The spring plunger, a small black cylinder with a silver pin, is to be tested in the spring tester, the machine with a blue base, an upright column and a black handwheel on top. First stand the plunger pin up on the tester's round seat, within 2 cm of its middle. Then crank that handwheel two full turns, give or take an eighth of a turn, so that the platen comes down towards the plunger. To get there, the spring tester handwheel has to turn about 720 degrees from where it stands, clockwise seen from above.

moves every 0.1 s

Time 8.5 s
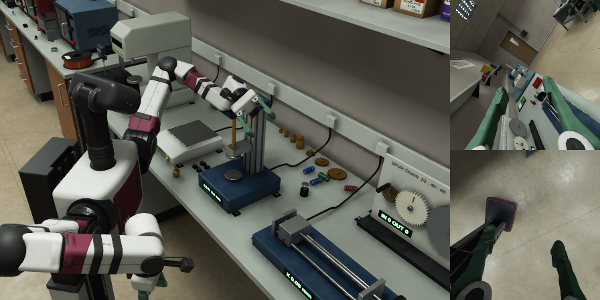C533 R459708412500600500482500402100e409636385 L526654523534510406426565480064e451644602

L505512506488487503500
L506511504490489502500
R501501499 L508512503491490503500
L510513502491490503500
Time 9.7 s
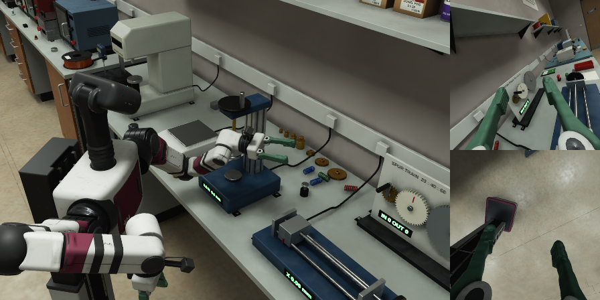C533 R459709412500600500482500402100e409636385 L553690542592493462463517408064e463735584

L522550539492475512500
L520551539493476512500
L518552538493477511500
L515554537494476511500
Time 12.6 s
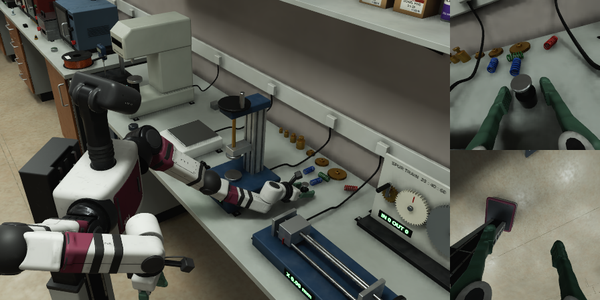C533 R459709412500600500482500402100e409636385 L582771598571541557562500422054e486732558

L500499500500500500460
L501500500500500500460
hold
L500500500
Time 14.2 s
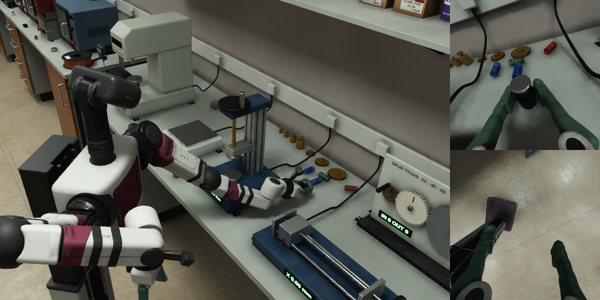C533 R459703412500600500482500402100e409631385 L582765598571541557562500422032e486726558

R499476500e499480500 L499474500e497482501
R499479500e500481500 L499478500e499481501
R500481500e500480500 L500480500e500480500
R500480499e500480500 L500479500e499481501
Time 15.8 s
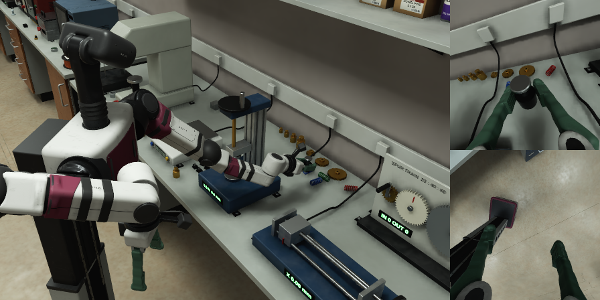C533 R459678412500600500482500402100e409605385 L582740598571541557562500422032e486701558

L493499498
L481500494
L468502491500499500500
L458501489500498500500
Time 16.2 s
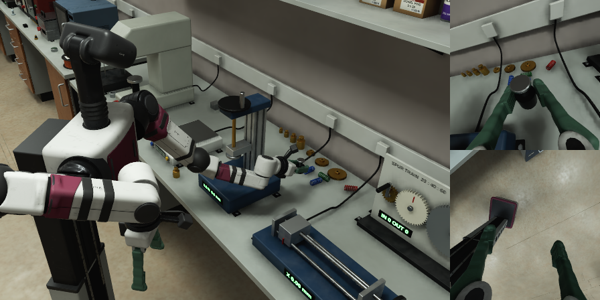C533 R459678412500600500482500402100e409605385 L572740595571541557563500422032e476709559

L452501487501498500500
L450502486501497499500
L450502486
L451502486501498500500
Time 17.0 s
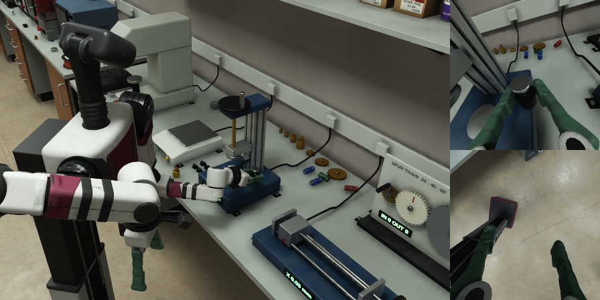C533 R459678412500600500482500402100e409605385 L528743584568541561567500426032e434724552

L449504500
R500499500 L451503507
L456503513
L463503516
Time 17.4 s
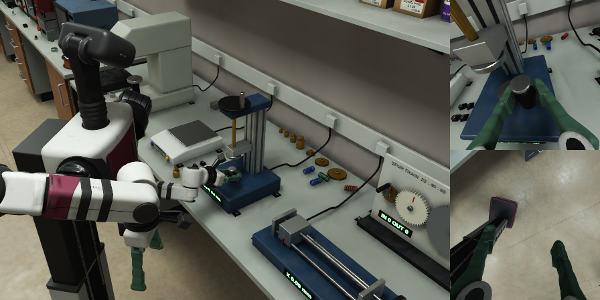C533 R459677412500600500482500402100e409605385 L507744587568541561567500426032e412721551

L470503516501501500500
L476503515
L484501510500501500500
L493500504
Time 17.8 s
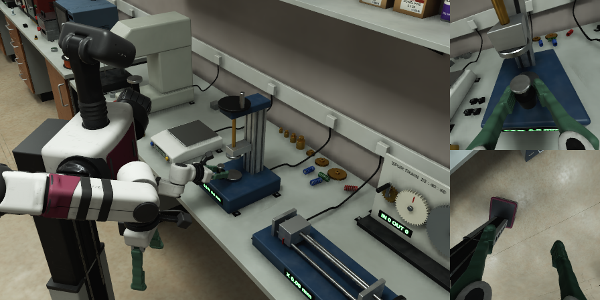C533 R459677412500600500482500402100e409605385 L498745593569541560566500425032e401716556

hold
hold
hold
hold
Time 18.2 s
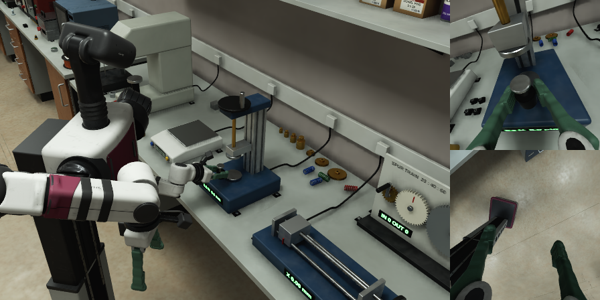C533 R459677412500600500482500402100e409605385 L498745593569541560566500425032e401716557

L508500507
L516500515
L520501519
L521502519
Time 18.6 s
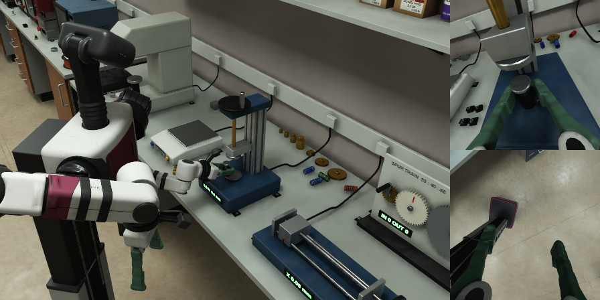C533 R459677412500600500482500402100e409605385 L504745598569541560566500425032e407717564

L518503516
L513505512
L507507506
L503507501
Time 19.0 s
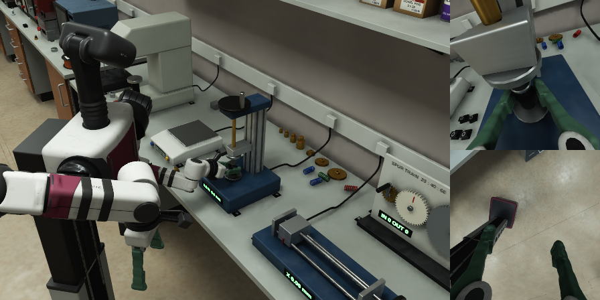C533 R459677412500600500482500402100e409605385 L510749604568541560566500425032e413717570

L500504499
L500502500500500500525
L500500500
hold
hold
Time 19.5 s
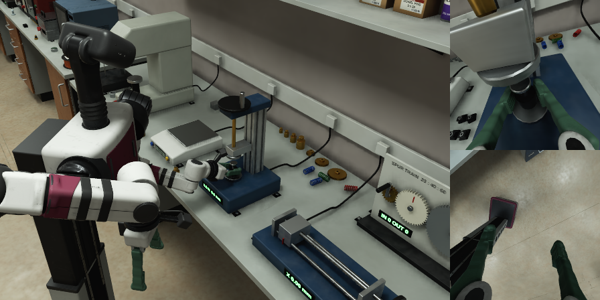C533 R459677412500600500482500402100e409605385 L511749604568541560566500425032e414717570

hold
hold
hold
hold
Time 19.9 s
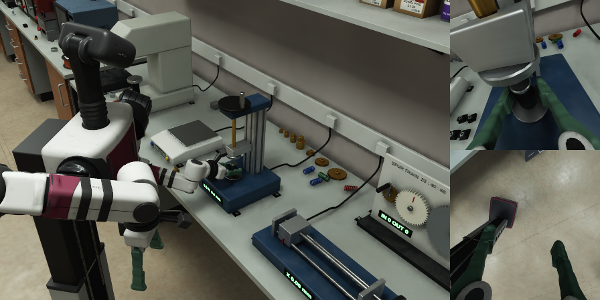C533 R459677412500600500482500402100e409605385 L511749604569541560566500425043e414717570

hold
hold
hold
hold
L490499492
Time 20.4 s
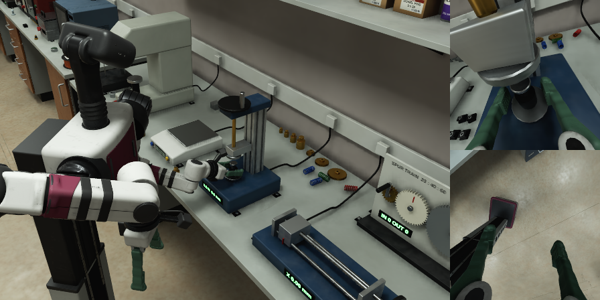C533 R459677412500600500482500402100e409605385 L511749604568541560566500425057e414717570

L481498482
L474494473499500499500
L475488465496500498500
L494479460488502494500
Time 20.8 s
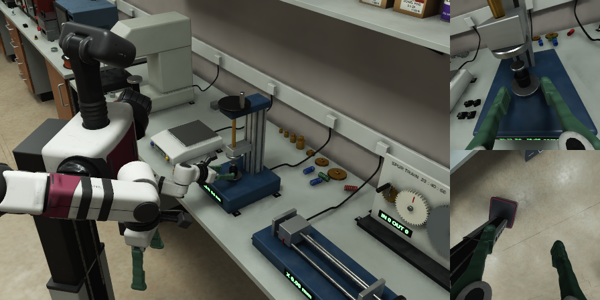C533 R459677412500600500482500402100e409605385 L500747593569542559566497425057e403717557

L518471459481505490500
L534468462478509487500
L541465467478513486500
L541462471479515486500
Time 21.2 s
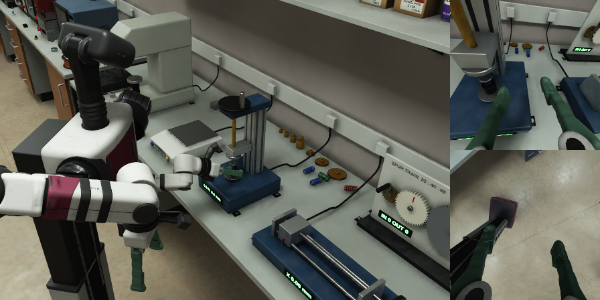C533 R459677412500600500482500402100e409605385 L510734577581544540556467424057e408720548

L538459472479517487497
L534456471481518489500
R499500500 L531455470482519490485
L529453469483519492500
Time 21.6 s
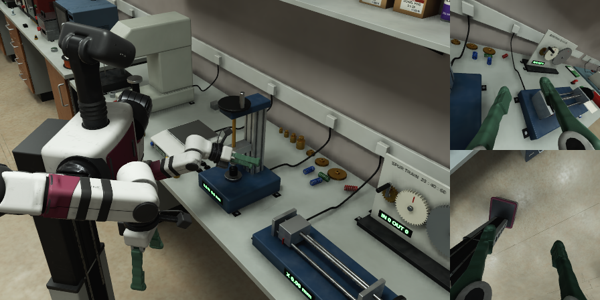C533 R459677412500600500482500402100e409605385 L528713562594533500523433429051e421721563

L526452469484520494479
L522451470485521496500
L518448473487521497484
L513447478489520499500
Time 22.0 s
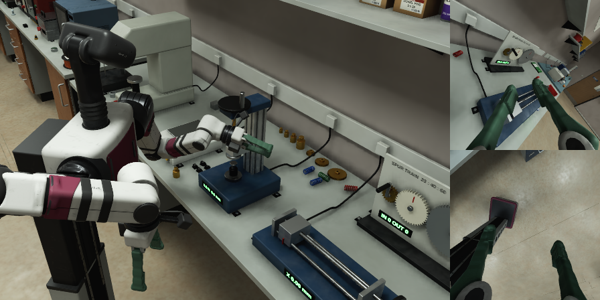C533 R459678412500600500482500402100e409605385 L538691549591523465498418443026e438710587

L509446484490520501482
L504451492493517503500
L501459499496514504488
L500467503499511504500
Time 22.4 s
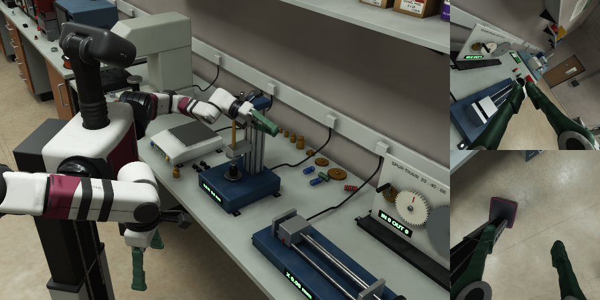C533 R459677412500600500482500402100e409605385 L540670544577521440488412454001e448673611

L501473504501508504500
L503479503502507504500
L505483504503507505500
L507485504504507505500
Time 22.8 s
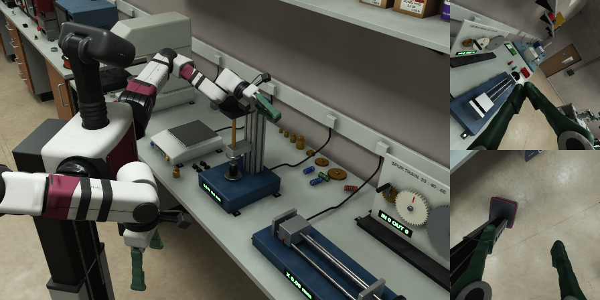C533 R459677412500600500482500402100e409605385 L541660546568529432489413452000e450637612

L509486503504507506500
L512485504506507508500
L514485505508508510500
L513487510513508513500
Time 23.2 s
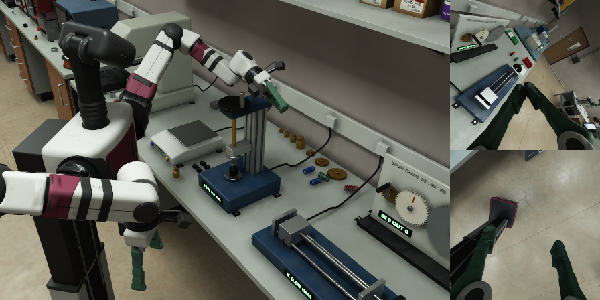C533 R459677412500600500482500402100e409605385 L546654548558541429493416447000e458613599

L510489517518506516500
L499494529522501519500
L487499541526497519500
L478503550528493518500
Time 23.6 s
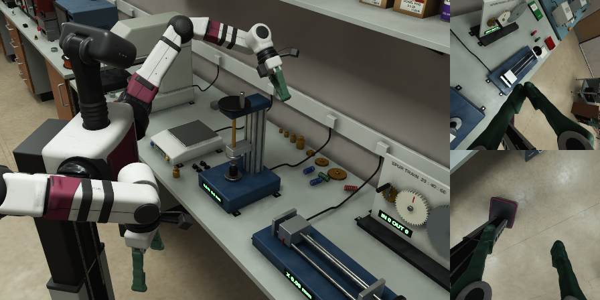C533 R459678412500600500482500402100e409605385 L547651560537577448512440421000e465605587

L472504553529490517500
L470505552528489515500
L470505548526489513500
L472505542523490512500
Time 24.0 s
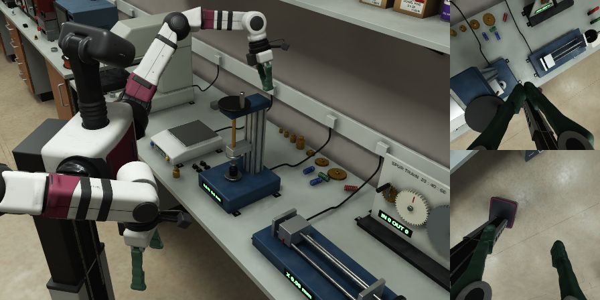C533 R459677412500600500482500402100e409605385 L534653583522597489536482408000e462602587

L476504535520491510500
L480504528517493508500
L483504521513495507500
L490502512507497504500
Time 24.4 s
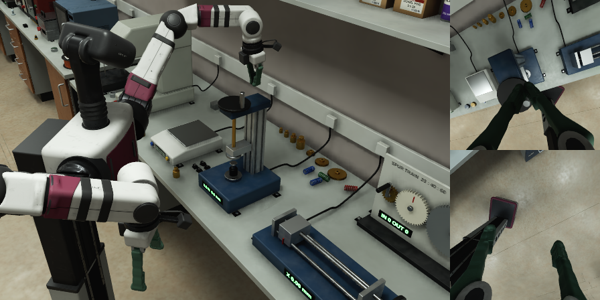C533 R459677412500600500482500402100e409605385 L526655595511598515547508412000e460601587

hold
hold
L500501499
L500503499500502501500
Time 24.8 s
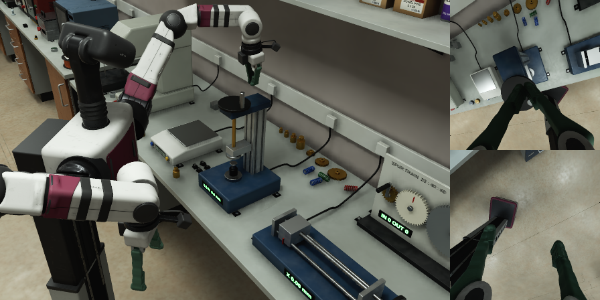C533 R459677412500600500482500402100e409605385 L524655597509598519548512413000e460601587

L500511498504507501500
L500519498508511501500
L498521498508511502500
L493519496505509504500
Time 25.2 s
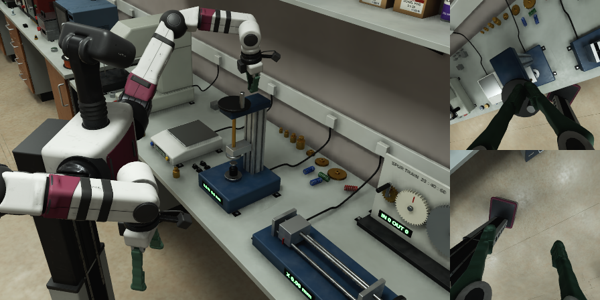C533 R459677412500600500482500402100e409605385 L524661597509596525537520409000e460601587

L477513487498502510500
L464507479492496515500
L473503475490496511500
L483501476491497506500
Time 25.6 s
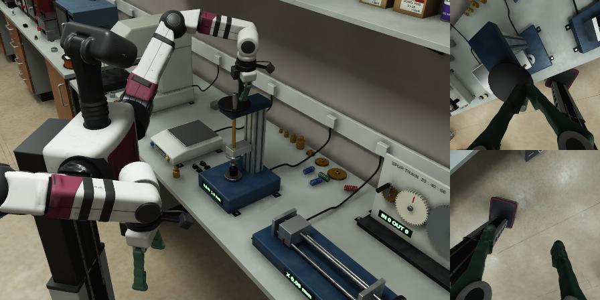C533 R460678412500600500482500402100e409605385 L514666589494598519532520407000e459601588

L470498492497496511500
L453497509503495518500
L455496525509496517500
L466498534511499513500
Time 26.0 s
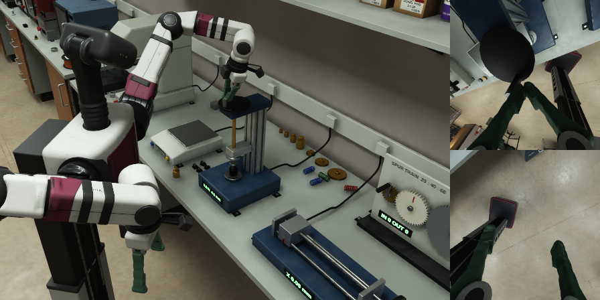C533 R460678411500600500482500402100e409605385 L499665590474594522533530410000e456604593

L471499526507498511500
L473499518505497509500
L490500534512502503500
L510500554520507498500
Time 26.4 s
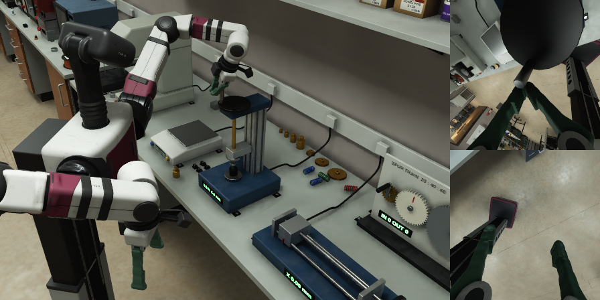C533 R459677413500600500482500402100e409605385 L490665600463588530530542414000e453609598

L526499552520509493500
L535501544516509489500
L528501537513507492500
L518502530511505496500
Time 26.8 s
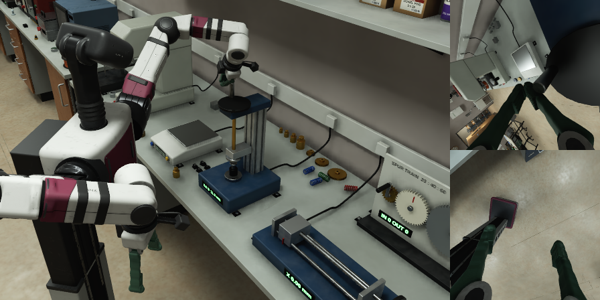C533 R459678411500600500482501402100e409606385 L499665622479579558526562426000e454610598

L531502510503506490500
L548501487494508483500
L546500467489507484500
L537500456487506488500
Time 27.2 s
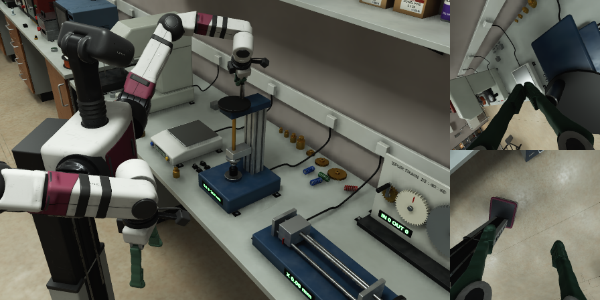C533 R458677414500600499482499402100e409605385 L515665621499584555530552420000e458605592

L531500465491505490500
L526499477495504491500
L511501464488501497500
L491503448479498505500
